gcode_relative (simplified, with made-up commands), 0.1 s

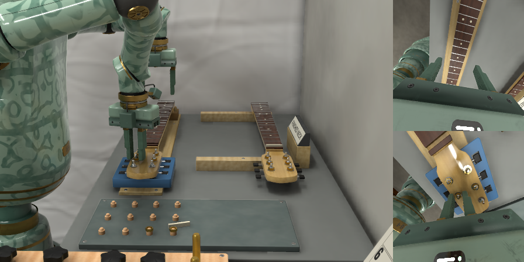R 321 -6 54, 1 0 -100, 96 -30 1, 20. L 343 314 141, 0 0 -100, 100 0 0, 75. Base. Camera 502 -1183 469, -3 96 -29, 100 3 -1

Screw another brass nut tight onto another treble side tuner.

G4 P0
